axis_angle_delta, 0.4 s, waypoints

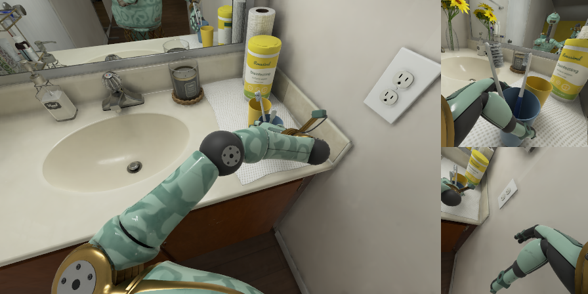R 346 -257 1110, 0 0 -100, 100 0 0, 81, tips 13 -10 103, 18 89 104, 3 90 105. L 556 97 887, 78 14 -60, 18 -98 0, 70, tips 13 3 105, 18 -80 105, 4 -80 105. Camera 124 33 1293, 56 30 -77, 47 -88 0

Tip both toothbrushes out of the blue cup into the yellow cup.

right position: 0.0 0.0 0.0; rotation: -0.78 -0.63 0.04 0.1
left position: -0.1 0.1 0.6; rotation: 0.67 0.69 -0.27 0.9; gripper: 6.3; thumb: 0.0 -0.6 0.1; index: 0.0 0.3 0.1; middle: 0.0 0.3 0.0
